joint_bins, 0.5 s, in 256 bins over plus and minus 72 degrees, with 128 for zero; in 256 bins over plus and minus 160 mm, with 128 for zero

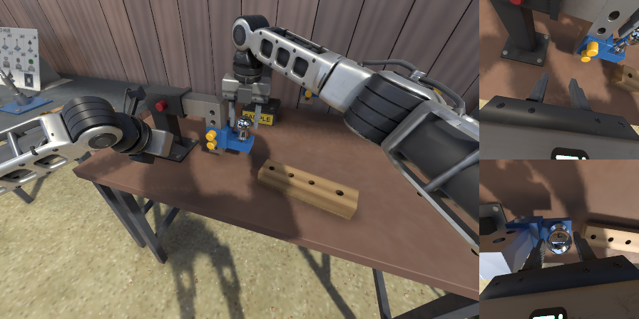R joints 90 6 -72 45 79 -100 -128, 590 -70 149, 3 5 -100, -25 -97 -5, 53. L joints 69 46 -67 115 50 -70 -137, 525 117 124, 63 -28 -72, -41 -91 0, 40. Torso joints 336. Base. Camera 124 -9 418, 76 -8 -65, -11 -99 0

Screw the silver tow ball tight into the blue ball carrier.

128 128 128 129 128 128 128 108 128 128 128 128 128 128 128 94 128 128 128 128
